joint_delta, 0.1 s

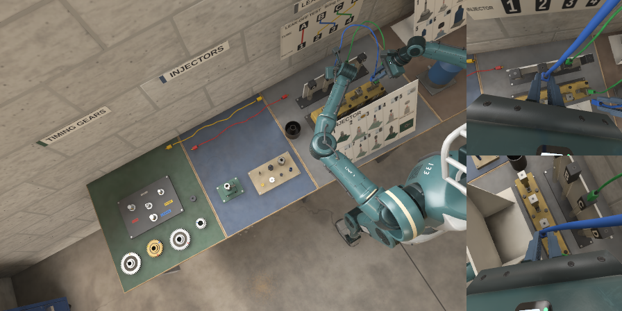R joints 80 39 -80 81 98 -67 -40, 569 -128 230, 15 48 -87, 97 -22 4, 14. L joints 91 16 -90 67 74 -61 32, 662 25 283, 50 -23 -83, -40 -92 1, 14. Torso joints 494. Base. Camera 121 595 1535, 31 -1 -95, -44 -89 -14

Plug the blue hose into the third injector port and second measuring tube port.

R483477481482488534499486 L464466491433490540473486 T499 B500500500
